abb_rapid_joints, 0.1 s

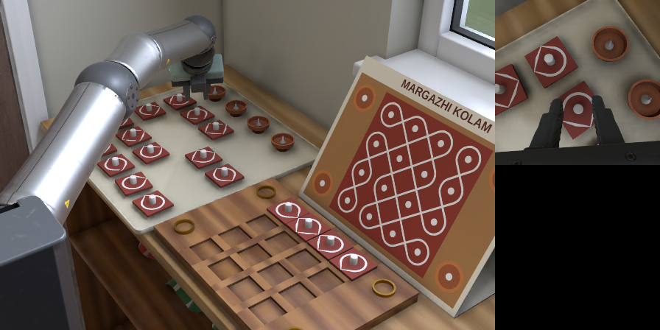R joints 52 68 -5 36 22 50 -37, 569 -635 69, 44 -23 -87, -45 -89 1, 31. Torso joints 459. Camera -678 102 851, 68 -48 -56, -58 -82 0
MoveAbsJ [52.2,68.5,-4.9,35.7,22.3,50.3,-36.6], vmax, fine, tool0;
g_MoveTo 30.6;
Set_torso [458.7];

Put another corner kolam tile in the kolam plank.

MoveAbsJ [52.3,68.9,-4.6,36.7,22.4,49.0,-37.2], vmax, fine, tool0;
